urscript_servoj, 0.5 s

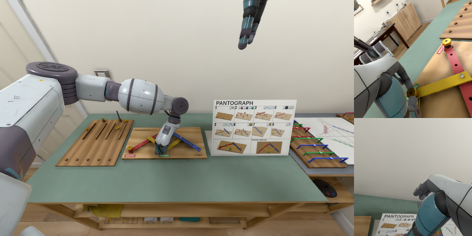R joints 137 29 -73 101 77 -105 74, 689 -14 528, 0 0 -100, 99 -11 0, 119, tips 21 -14 152, 30 130 154, 6 130 155. L joints 119 46 -112 107 115 -93 -131, 547 223 37, 2 -1 -100, 99 -13 2, 9, tips 25 -37 132, 27 -77 134, 9 -55 79. Torso joints 453. Base. Camera 209 30 571, 72 27 -63, 35 -94 0
servoj([2.3963, 0.5087, -1.2809, 1.7690, 1.3442, -1.8326, 1.2871]) # right
rq_move(0) # right
set_thumb([0.021, -0.014, 0.152]) # right
set_index([0.030, 0.130, 0.154]) # right
set_middle([0.006, 0.130, 0.155]) # right
servoj([2.0732, 0.8114, -1.9525, 1.8691, 2.0001, -1.6234, -2.2844]) # left
rq_move(237) # left
set_thumb([0.025, -0.037, 0.132]) # left
set_index([0.027, -0.077, 0.134]) # left
set_middle([0.009, -0.055, 0.079]) # left
set_torso([0.453])
set_base([0.000, 0.000, 0.0000])

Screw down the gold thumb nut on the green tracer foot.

servoj([2.3997, 0.5069, -1.2794, 1.7659, 1.3448, -1.8337, 1.2858]) # right
servoj([2.1189, 0.7286, -2.0185, 1.9878, 1.7409, -1.7705, -2.7100]) # left
rq_move(255) # left
set_thumb([0.025, -0.042, 0.130]) # left
set_index([0.027, -0.073, 0.133]) # left
set_torso([0.452])
set_base([0.000, 0.000, 0.0003])
